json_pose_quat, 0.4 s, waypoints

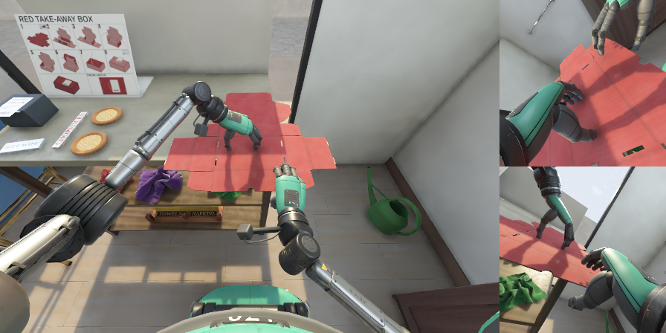R 419 -73 830, 60 9 -79, 79 -15 59, 76, tips 15 1 124, 21 92 125, 4 92 125, -12 93 122, -28 94 108. L 567 26 838, 8 -2 -100, -2 100 -3, 71, tips 15 -4 124, 21 -90 126, 4 -90 125, -12 -90 122, -27 -89 109. Base. Head 0 45. Camera 134 0 1287, 62 0 -79, 0 -100 0
{"right": {"position": [0.419, -0.073, 0.830], "rotation": [0.177, 0.708, 0.628, 0.269], "gripper": 0.076, "thumb": [0.015, 0.001, 0.124], "index": [0.021, 0.092, 0.125], "middle": [0.004, 0.092, 0.125], "ring": [-0.012, 0.093, 0.122], "little": [-0.028, 0.094, 0.108]}, "left": {"position": [0.567, 0.026, 0.838], "rotation": [0.038, -0.009, 0.999, -0.013], "gripper": 0.071, "thumb": [0.015, -0.004, 0.124], "index": [0.021, -0.090, 0.126], "middle": [0.004, -0.090, 0.125], "ring": [-0.012, -0.090, 0.122], "little": [-0.027, -0.089, 0.109]}, "base": [0.000, 0.000, 0.000], "head": [0.001, 0.781]}

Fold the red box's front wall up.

{"right": {"position": [0.420, -0.072, 0.829], "rotation": [0.177, 0.709, 0.628, 0.268], "thumb": [0.015, 0.002, 0.124], "little": [-0.027, 0.095, 0.107]}, "left": {"position": [0.566, 0.027, 0.826], "rotation": [0.036, -0.008, 0.999, -0.013], "gripper": 0.070, "thumb": [0.015, -0.005, 0.124], "little": [-0.027, -0.092, 0.108]}}
